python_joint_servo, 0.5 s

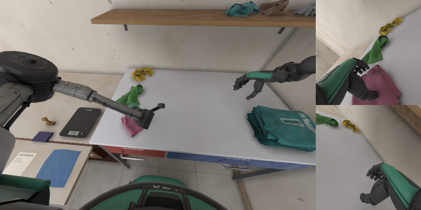R joints 92 79 -91 99 93 -49 -7, 522 -357 1005, 1 0 -100, 90 43 1, 55, tips 15 12 124, 21 81 125, 4 82 125, -13 82 121, -27 84 109. L joints 93 30 -128 113 36 -96 143, 448 175 850, 20 19 -96, -69 -67 -28, 72, tips 16 -5 125, 21 -91 126, 4 -92 125, -12 -89 121, -28 -92 108. Torso joints 302. Base. Head 6 46. Camera 109 8 1354, 64 7 -76, 10 -99 -1
right.servo_j([1.599, 1.375, -1.592, 1.730, 1.623, -0.862, -0.118])
right.gripper.move(0.055)
right.move_thumb(0.015, 0.012, 0.124)
right.move_index(0.021, 0.081, 0.125)
right.move_middle(0.004, 0.082, 0.125)
right.move_ring(-0.013, 0.082, 0.121)
right.move_little(-0.027, 0.084, 0.109)
left.servo_j([1.625, 0.515, -2.232, 1.973, 0.629, -1.679, 2.499])
left.gripper.move(0.072)
left.move_thumb(0.016, -0.005, 0.125)
left.move_index(0.021, -0.091, 0.126)
left.move_middle(0.004, -0.092, 0.125)
left.move_ring(-0.012, -0.089, 0.121)
left.move_little(-0.028, -0.092, 0.108)
torso.move(0.302)
base.move(0.000, 0.000, 0.000)
head.move(0.101, 0.799)

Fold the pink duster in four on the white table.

right.servo_j([1.600, 1.374, -1.591, 1.730, 1.622, -0.864, -0.116])
right.move_ring(-0.013, 0.083, 0.121)
left.servo_j([1.589, 0.692, -2.217, 2.062, 0.601, -1.731, 2.526])
left.gripper.move(0.068)
left.move_thumb(0.015, -0.009, 0.125)
left.move_index(0.021, -0.089, 0.126)
left.move_ring(-0.012, -0.088, 0.122)
left.move_little(-0.027, -0.090, 0.109)
